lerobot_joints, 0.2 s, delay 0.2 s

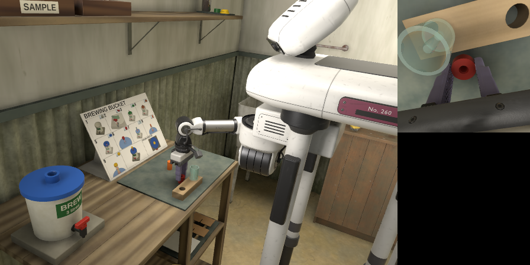R joints 85 84 -95 128 -97 89 -140, 594 -134 42, 0 1 -100, -4 100 1, 32. Torso joints 631. Base. Camera -4 817 722, 45 -80 -39, -85 -51 8
{"j1.pos": 85.1, "j2.pos": 84.4, "j3.pos": -95.0, "j4.pos": 127.6, "j5.pos": -97.3, "j6.pos": 89.2, "j7.pos": -139.6, "grip.pos": 29, "t1.pos": 631.1, "forward.pos": 0.0, "left.pos": 0.0, "turn_left.pos": 0.0}

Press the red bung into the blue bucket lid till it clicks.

{"j1.pos": 85.1, "j2.pos": 85.7, "j3.pos": -92.8, "j4.pos": 128.0, "j5.pos": -94.9, "j6.pos": 90.2, "j7.pos": -139.1, "grip.pos": 0, "t1.pos": 631.1, "forward.pos": -0.1, "left.pos": -0.1, "turn_left.pos": 0.0}
